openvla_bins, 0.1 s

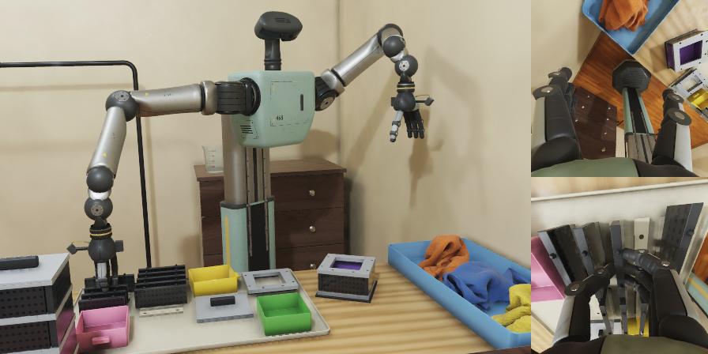R -461 314 1422, 3 98 17, -17 -17 97, 7, tips 0 -13 144, 23 12 146, 0 12 146, -23 12 146. L 480 -142 1694, 3 98 17, -72 14 -68, 126, tips 0 76 145, 23 -74 147, 0 -74 147, -23 -74 147. Base. Camera 607, -3 -99 -17

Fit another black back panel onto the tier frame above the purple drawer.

127 122 127 128 128 128 0 128 129 127 128 127 127 128 127 127 128 127 127 128 128 128 128 128 128 255 128 128 128 128 128 128 128 128 128 128 128 128 128 128 128
